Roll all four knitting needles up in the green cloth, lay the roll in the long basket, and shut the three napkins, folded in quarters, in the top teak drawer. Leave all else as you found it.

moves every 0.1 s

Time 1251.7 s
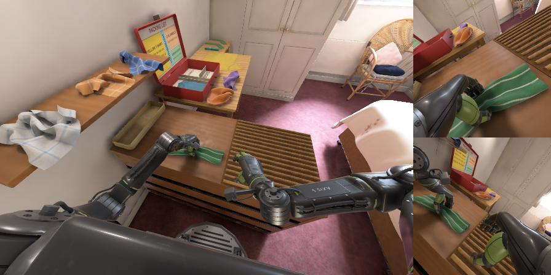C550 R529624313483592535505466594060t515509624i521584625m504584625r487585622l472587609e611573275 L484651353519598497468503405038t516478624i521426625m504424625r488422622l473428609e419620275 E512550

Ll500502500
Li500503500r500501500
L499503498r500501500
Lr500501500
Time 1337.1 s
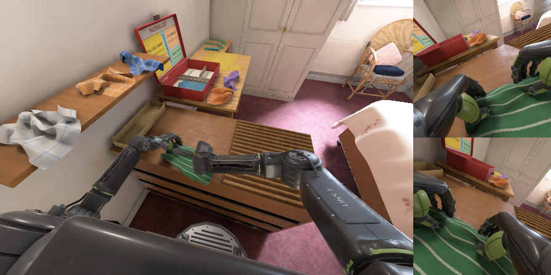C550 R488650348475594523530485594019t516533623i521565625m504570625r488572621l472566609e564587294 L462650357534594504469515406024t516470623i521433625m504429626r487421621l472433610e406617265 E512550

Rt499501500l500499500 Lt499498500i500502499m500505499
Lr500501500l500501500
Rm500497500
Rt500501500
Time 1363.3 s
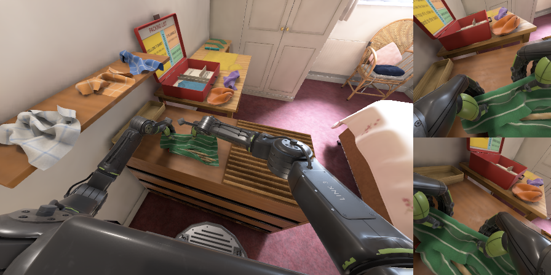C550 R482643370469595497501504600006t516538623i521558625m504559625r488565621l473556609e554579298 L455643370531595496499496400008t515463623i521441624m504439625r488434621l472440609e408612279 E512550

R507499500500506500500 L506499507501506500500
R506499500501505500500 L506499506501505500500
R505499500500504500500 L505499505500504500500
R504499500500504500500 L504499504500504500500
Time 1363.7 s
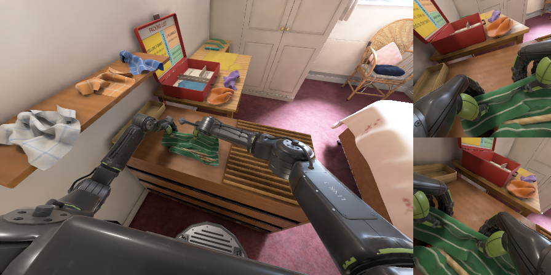C550 R484643370469595499508504600005t516538623i521558625m504559625r488565621l473556609e555580298 L457643373531595494491496400008t515463623i521441624m504439625r488434621l472440609e409611283 E512550

R503499501500503500500 L503498503500503500500
R502499500500502500500 L502499502500502500500
L501499500
hold
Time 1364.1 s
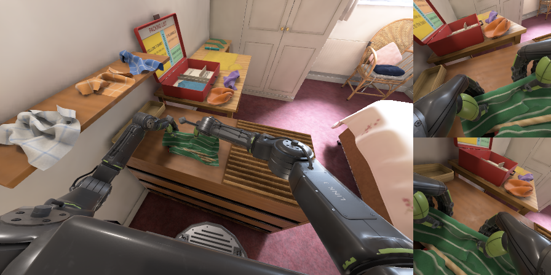C550 R484643371469595500511504599005t516538623i521558625m504559625r488565621l473556609e555580297 L458643374531595493489496401008t515463623i521441624m504439625r488434621l472440609e410610285 E512550

hold
hold
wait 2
R501497495500501500500 L501496496500501500500
R501494491500502500500 L501494494500502500500
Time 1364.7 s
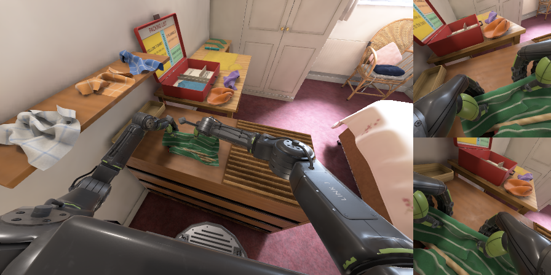C550 R484643370469595500512504599005t516538623i521558625m504559625r488565621l473556609e556580297 L458642373531595493488496401008t515463623i521441624m504439625r488434621l472440609e410610284 E512550

R500492488500503500500 L500493492500503501500
R500492486500504500500 L500492490500504501500
R500492485500504500500 L501492489500504500500
R500492485500504500500 L501492489500504500500
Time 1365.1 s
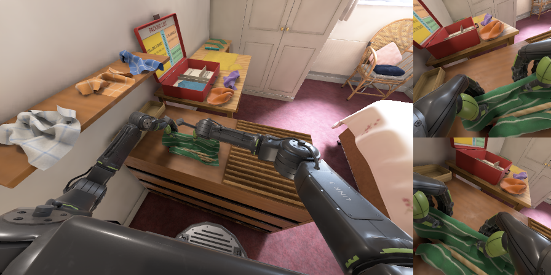C550 R484640364469595502518503598005t516538623i521558625m504559625r488565621l473556609e559580297 L458640369530595491482496402008t515463623i521441624m504439625r488434621l472440609e407609283 E512550

R499494485500504500500e505498500 L500493488500504500500
R499495484500503500500e504498501 L500494488500504500500
R499496484500502500500e504500500 L500496487
R499498485500502500500 L500497487500502500500
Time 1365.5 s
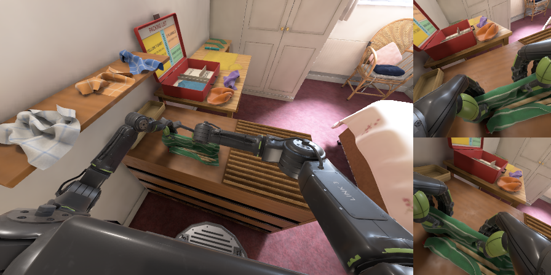C550 R484638358469595504522503598005t516538623i521558625m504559625r488565621l473556609e562579298 L457638364529595490478496403008t515463623i521441624m504439625r488434621l472440609e404608280 E512550

R499499484499502500500e502508496 L500497487500502500500
R499498483499502500500e502513494 L500497486500503500500
R499498483500502500500 L499498485
R499498483500502500500 L499498485499502500500
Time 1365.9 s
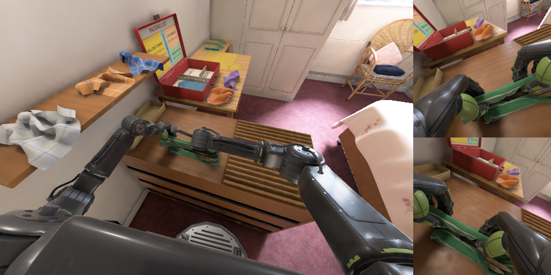C550 R483638352469595504525504597005t516538623i521558625m504559625r488565621l473556609e563583296 L457637359529595489475497403008t515463623i521441624m504439625r488434621l472440609e401608276 E512550

R498498482 L499498484499502500500
R498499483499501500500 L499498484
R499499484499502500500 L499498485499501500500
R499499484 L499498486499502500500
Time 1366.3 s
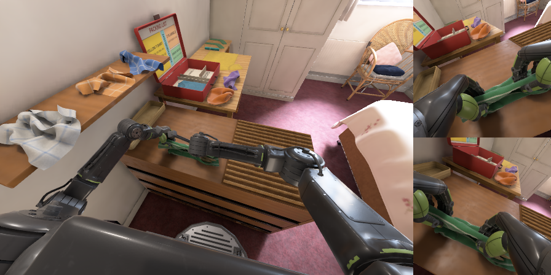C550 R482637344469595504528504596005t516538623i521558625m504559625r488565621l473556609e564585295 L456637352529595487473495404008t515463623i521441624m504439625r488434621l472440609e397608272 E512550

R498499485 L499499486
R498499486499500501500 L498499486
R498499486 L498499487
R498500487499500500500e499500500 L498500488499500500500
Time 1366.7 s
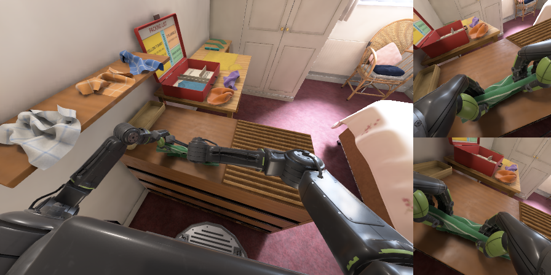C550 R481638339469595504528505596005t516538623i521558625m504559625r488565621l473556609e564587294 L455637346528595486472495404008t515463623i521441624m504439625r488434621l472440609e395607268 E512550

R498501487e498499501 L498500488
R498501487499500500500 L498501487499500501500
R498501488 L498502487499500501500
R498502488499500501500 L498502488498500501500
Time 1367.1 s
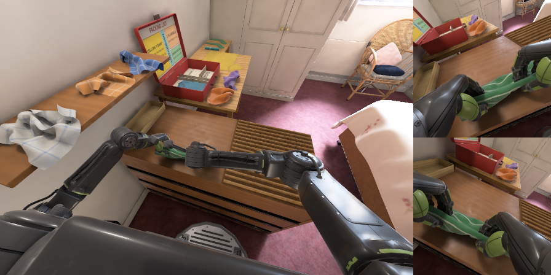C550 R480638334469595503528507596005t516538623i521558625m504559625r488565621l473556609e564587294 L454638341528595485472493404008t515463623i521441624m504439625r488434621l472440609e392606264 E512550

R497503488498500501500 L498502488
R498503489 L498503488
R498502489499500500500 L499502489499500500500
R498502489499500500500 L499502490
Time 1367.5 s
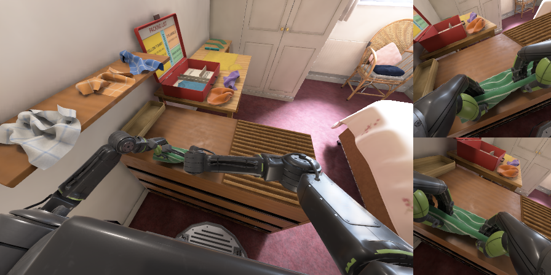C550 R479640330468595501528509596005t516538623i521558625m504559625r488565621l473556609e564589293 L453639337528595484472491404008t515463623i521441624m504439625r488434621l472440609e391605260 E512550

R499502491 L498502491499500501500
R499502492499500500500 L498502492499500501500
R499502493 L499501493
R499501495 L500500495
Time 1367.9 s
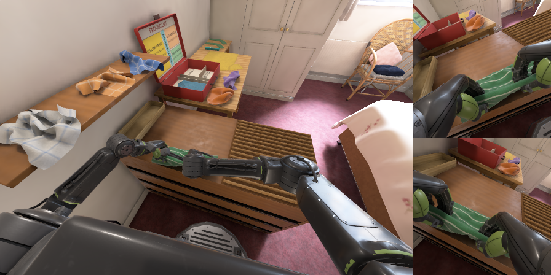C550 R478641326468595499528510595005t516538623i521558625m504559625r488565621l473556609e563591292 L452641334527595482472490404008t515463623i521441624m504439625r488434621l472440609e390605258 E512550

R500500497500500501500 L500500497
hold
hold
hold
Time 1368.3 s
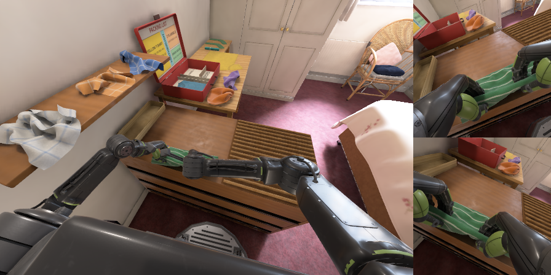C550 R478642326467595499528510595005t516538623i521558625m504559625r488565621l473556609e563591292 L452641334527595482472490404008t515463623i521441624m504439625r488434621l472440609e389605257 E512550

hold
hold
hold
R501496499 L501496499
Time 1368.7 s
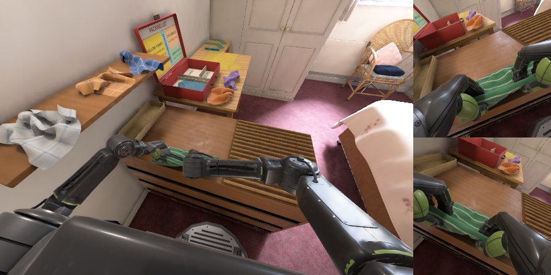C550 R478641326467595499528510595005t516538623i521558625m504559625r488565621l473556609e563591292 L452641334527595482472490404008t515463623i521441624m504439625r488434621l472440609e389605257 E512550

R501493498501500500500 L501493498
R501490498 L501490498501500500500
R501489498502500499500e499493504 L501489498502500499500
R501489498 L501489497
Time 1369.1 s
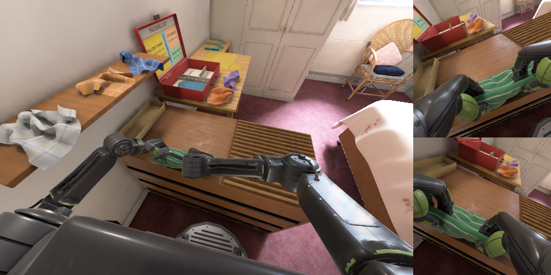C550 R478638325468595501528508596005t516538623i521558625m504559625r488565621l473556609e563590293 L452638333527595484472492404008t515463623i521441624m504439625r488434621l472440609e388604257 E512550

R500490497 L501490497
R501492497501500500500 L501492498501500500500
R501495497 L501494498
R501497497 L501497496
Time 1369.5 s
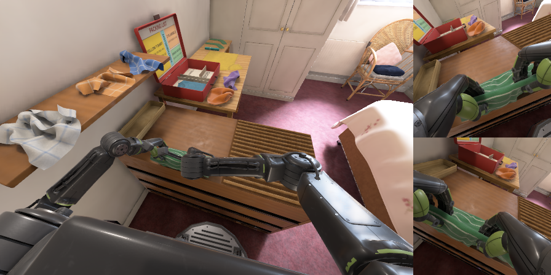C550 R478635324468595502528507596005t516538623i521558625m504559625r488565621l473556609e564588293 L452634332528595485472493404008t515463623i521441624m504439625r488434621l472440609e388603257 E512550

R500499496 L501499495500501500500
R500501494500501500500 L500501495
R500502493499501500500 L500502495499501500500
R501503495499501500500 L501502496499501501500
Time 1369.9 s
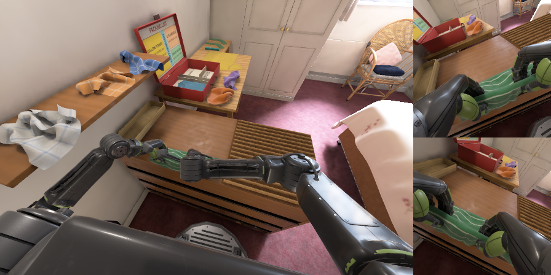C550 R478636322468595502529508595005t516538623i521558625m504559625r488565621l473556609e563589293 L452635331528595484471492405008t515463623i521441624m504439625r488434621l472440609e387602255 E512550

R501503496499501500500 L501503497499501501500
R501504498499501501500 L501503498499501500500
R500504499498501501500 L501504499498501500500
R501505500498501501500 L501506500498501501500
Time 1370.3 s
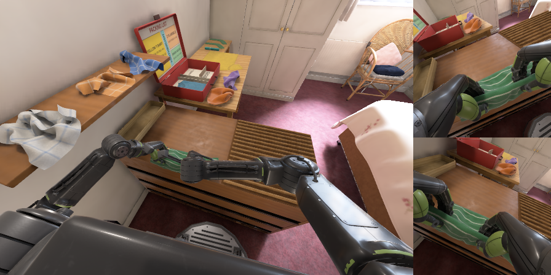C550 R478638322468595500530510595005t516538623i521558625m504559625r488565621l473556609e563591292 L452637330527595481470490405008t515463623i521441625m504439625r488434621l472440609e387602256 E512550

R501507501498500501500 L501507501498500501500
R502508501497500501500 L501507502498500501500
R501507500497501501500 L502507501497501501500
R501507501498501501500 L502507501497501501500
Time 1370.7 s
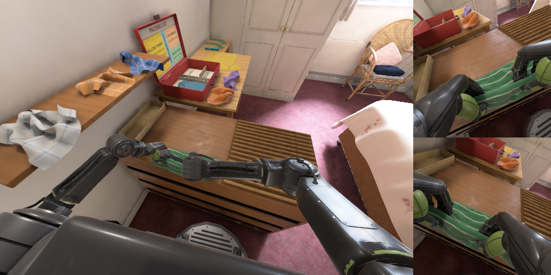C550 R478642322466594496531515594005t516538623i521558625m504559625r488565621l473556609e563592291 L452641331525594477469485406008t515463623i521441624m504439625r488434621l472440609e388603258 E512550

R501506501498500501500 L501506501498500501500
R501505500e500499501 L501505501
R501503500499500500500 L501503500499500500500
L501501500
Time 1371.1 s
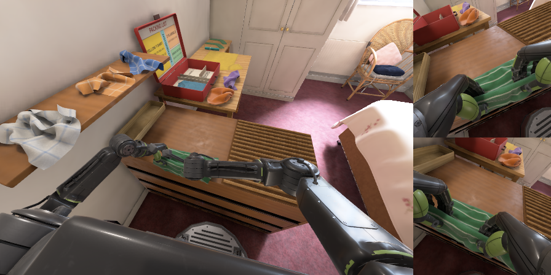C550 R478644323466594494531517594005t516538623i521558625m504559625r488565621l473556609e564592291 L452643331525594475469483406008t515463623i521441625m504439625r488434621l472440609e389604259 E512550

R500499499
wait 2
R501499499
hold
R501500502499500501500 L501500500499500501500
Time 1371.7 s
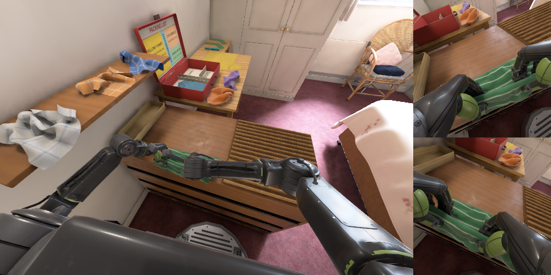C550 R478644323466594494531517594005t516538623i521558625m504559625r488565621l473556609e564592291 L453643331525594475469483406008t515463623i521441624m504439625r488434621l472440609e389604259 E512550

R502501504497500501500 L501501502497500501500
R504502507496500501500 L502502504496500501500
R504503509496501502500 L503503504496500502500
R504503509495501502500 L503503505495500502500
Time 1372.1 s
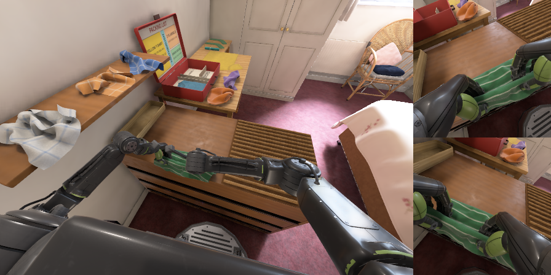C550 R479645325464593489530522593005t515538623i521558625m504559625r488565621l473556609e565592291 L453645333523593470469477408008t515463623i521441625m504439625r488434621l472440609e391605263 E512550

R504504508495500502500 L502503505495500502500
R504503508496500502500 L502503506495500502500
R504503507495500502500 L503503506495500502500
R503504507495500501500 L503504506495500502500
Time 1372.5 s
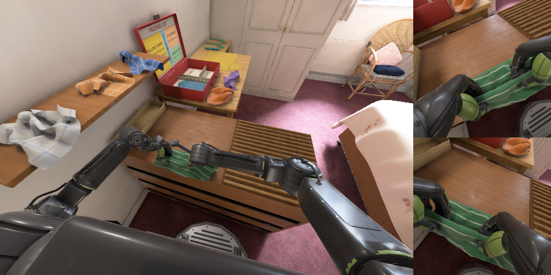C550 R480647329461590482530531590005t515538623i521557625m504559625r488565621l473556609e565592291 L454647335520590462470469410008t515463623i521441625m504439625r488434621l472440609e394606269 E512550

R503504507495500501500 L503504507496500502500
R502502506496500502500 L503503506496500501500
R502501504497500501500 L502502504497500501500r499499500
R502501501
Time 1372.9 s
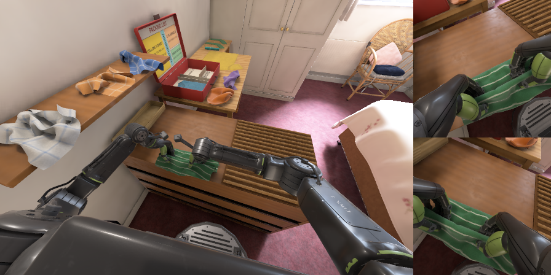C550 R481649331460588476529537588005t515538623i521557625m504559625r488565621l473556609e565592291 L455648338518588457471463412008t515463623i521441625m504439625r488435621l472440609e397607274 E512550

L500499499
R500498497t499500500l500501500 L500499497
R500497497t500496501i500503501m500502501r500499500l500506500 L500498497
R500497497t500492501i500506501m500505501l499509500 L500497498t500501500i500499500l500499500
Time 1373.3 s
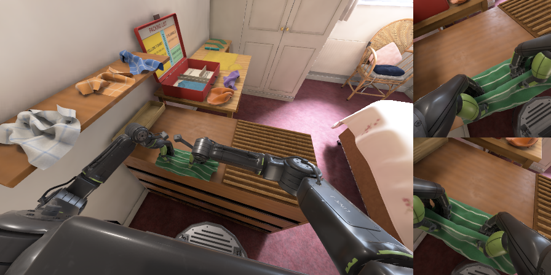C550 R481649331460588476529537588007t515537623i521558625m504559625r488565621l473558610e565592291 L454648337518588457471463412008t515463623i521441625m504439625r487435621l472440609e397607274 E512550

Rm500504500l500507500 L500497498t500505501i500497501m500498501r500499501l500495500
R501496500501500500500t500492501i500506500m500506500r500503501l500507500 L501496500t500509502i500493501m500495501r500498501l500492500
R502495502502500500500t500496500i500503500m500503500r500502501l500503500 L501495502502500499500t500507501i500495500m500496500r500499500
R502494504504500499500t500495500i500505500m500505500r500505500l500506500 L502494503504500498500t500508500i500494500m500494500r500496500l500493500
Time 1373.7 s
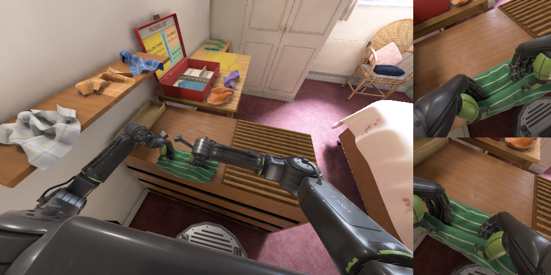C550 R481648331460589477529536589023t515528624i521565625m504566625r488567622l472568610e565592291 L455647338518589458471464411021t515471625i521435625m504435625r487434622l472432609e397606274 E512550

R502493504505500498500t500498500i500503500m500502500r500502500l500503500 L502493503505500498500t500503500i500498500m500498500r500498500l500498500
R501491501507500498500t500496500i500505500m500504500r500504500l500505500e500494503 L501491501507500498500t500505500i500495500m500495500r500496500l500496500
R500490498509500497500i500503500e500494503 L501489499509500498500i500497500m500497500
R500489497510500497500t500496500i500504500m500504500r500504500l500504500e499496503 L500488497510500497500t500504500i500496500m500496500r500496500l501496500
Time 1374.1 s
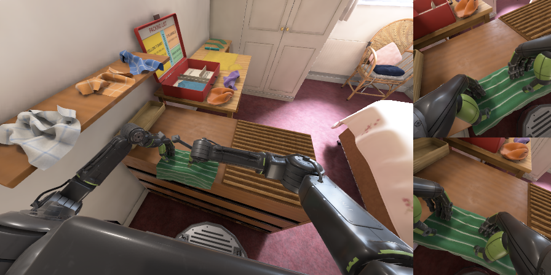C550 R481645332463592487530525592031t515524624i521570626m504570625r488571622l472573610e565590292 L455644339521592467470474408031t515476624i521430625m504430625r487429622l472428609e395606270 E512550

R500488496511500497500t500497500e499497502 L500488497511500496500t500503500i500497500m500497500l501497500
R500489497510500497500t500496500i500503500m500503500r500503500l500503500 L500489497510500497500t500504500i500497500m500497500r500497500l500496500
R500491497508500497500 L500491498508500497500
R500495498505500498500 L500494499505500498500
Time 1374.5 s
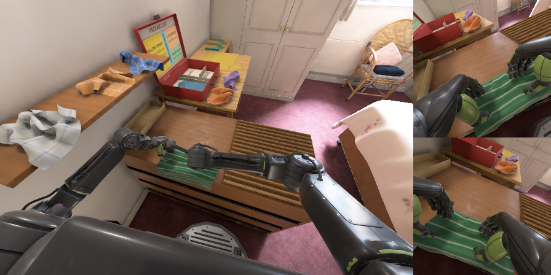C550 R481641332468595500531510595039t515520624i521574626m504574625r488574622l473577610e565589293 L455640339526595481469489406039t515480624i521426625m504426625r487426622l472423609e392605264 E512550

R500497499m500501500
L501499499
hold
hold
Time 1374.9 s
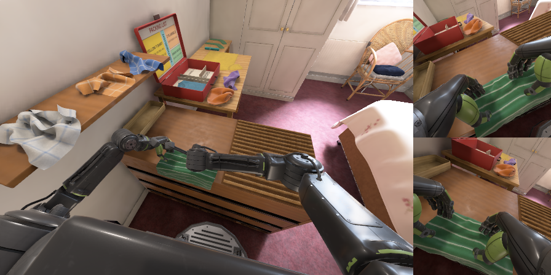C550 R481640332468595502531508595040t515519624i521574626m504574625r488575622l473577610e565589293 L455640339527595482469491405040t515481624i521426625m504426625r487426622l472423609e392605263 E512550

hold
hold
hold
R501499499 L501499499501500500500
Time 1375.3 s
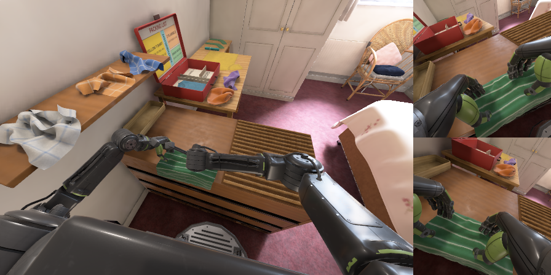C550 R481640332468595502531509595040t515519624i521574626m504574625r488575622l473577610e565589293 L455640339527595482469491405040t515481624i521426625m504426625r487426622l472423609e392605263 E512550

R503502499503500499500 L501502500504500499500
R506505498507500498500 L502504501506500498500
R508507497509500497500 L503507501509500497500
R508508497510500497500 L504508502511500497500
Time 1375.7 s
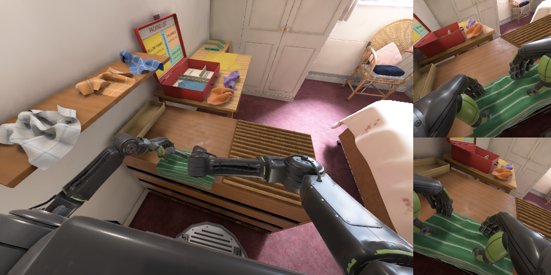C550 R483642332471595510531500595040t515519624i521574626m504574625r488575622l473577610e566590292 L456642340530595490468500405040t515481624i521426625m504426625r487425622l472423609e392607259 E512550

R508510497511500497500 L503509502511500497500
R508510497511500497500e500505497 L503509502511500497500
R506509497510500497500e499503498 L503509501510500497500
R504508498508500497500 L502508500508500497500
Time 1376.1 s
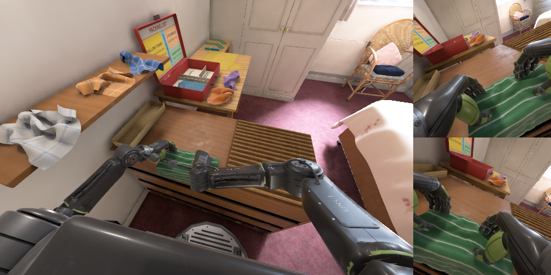C550 R486647332475594525531483594040t515519624i521574626m504574625r488575622l473577610e567593291 L457646342534594505469517407040t515481624i521426625m504426625r487425622l472423609e394610252 E512550

R502507498506500498500 L501507500506500498500
R501506499505500498500 L501506499505499498500
R501506499504500499500 L501506499504500499500
R501506499503500499500 L500505499503500499500
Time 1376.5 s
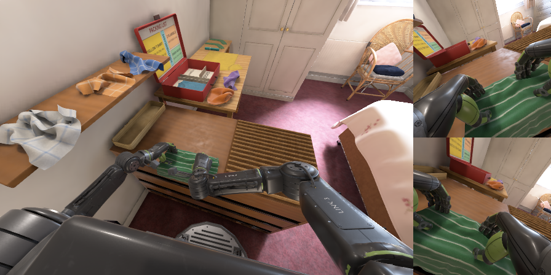C550 R487650332478592532530475592040t515519624i521574626m504574625r488575622l473577610e565595289 L457649342537592513469525408040t515481624i521426625m504426625r487426621l472423609e395611248 E512550

R501504499502500499500 L500505499502500499500r500499500
R501503500 L501503500
R501503502501500500500 L502501501
R502503504 L502500503
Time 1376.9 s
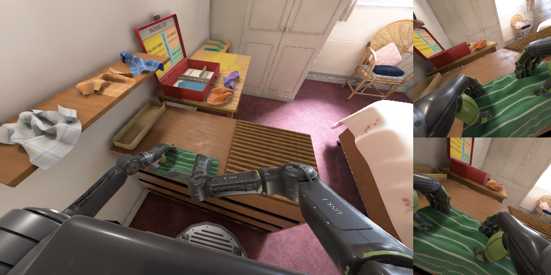C550 R487651332479591534530473591039t515520624i521574626m504574625r488575622l473577610e565596289 L457651342538591515470527409040t515481624i521426625m504426625r487425621l472423609e395612248 E512550

R503503507 L503500506
R505503510 L504500509
R506503512 L504499511r501499501
R507502514t499499501 L504499512
